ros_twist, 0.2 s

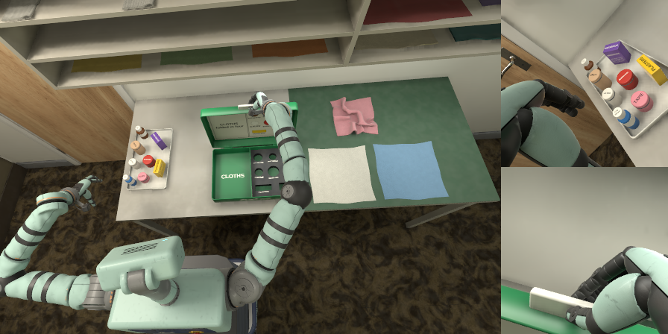R 739 -251 335, 20 58 -79, 98 -13 16, 5, tips 12 31 104, 15 48 106, 3 49 105. L 428 364 265, 0 0 -100, -100 0 0, 81, tips 13 10 103, 18 -89 104, 3 -90 105. Base. Camera 95 -298 1209, 39 6 -92, -3 -100 -7

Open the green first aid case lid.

right_twist: {linear: {x: 0.026, y: 0.001, z: -0.002}, angular: {x: 0.00, y: 0.02, z: -0.08}}
right_gripper: {position: 0.000}
right_thumb: {thumb_x: -0.007, thumb_y: -0.014, thumb_z: 0.009}
right_index: {index_x: -0.002, index_y: 0.008, index_z: 0.003}
right_middle: {middle_x: 0.000, middle_y: 0.000, middle_z: 0.000}
left_twist: {linear: {x: 0.000, y: 0.000, z: 0.000}, angular: {x: 0.00, y: 0.00, z: 0.00}}
left_gripper: {position: 0.081}
left_thumb: {thumb_x: 0.000, thumb_y: 0.000, thumb_z: 0.000}
left_index: {index_x: 0.000, index_y: 0.000, index_z: 0.000}
left_middle: {middle_x: 0.000, middle_y: 0.000, middle_z: 0.000}
cmd_vel: {linear: {x: 0.000, y: 0.000}, angular: {z: 0.00}}
